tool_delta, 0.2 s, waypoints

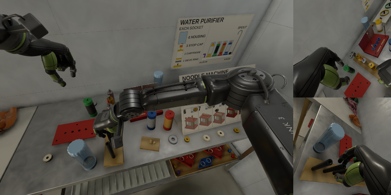R -146 450 262, 1 99 12, -99 0 12, 29, tips 15 25 124, 24 69 126, 6 69 125, -10 40 66, -21 39 59. L -243 225 325, 0 100 1, -20 1 -98, 19, tips 15 -23 125, 15 -70 125, 6 -43 75, -10 -40 66, -22 -39 59. Base. Head 2 43. Camera 1402, 0 69 72, 100 0 0

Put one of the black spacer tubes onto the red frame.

R500500501500500501500t500500500i500499499m500499500r500500500l499500500 L500500500500500500499t500500500i500500500m500500500r500500499l500500500 B500500500
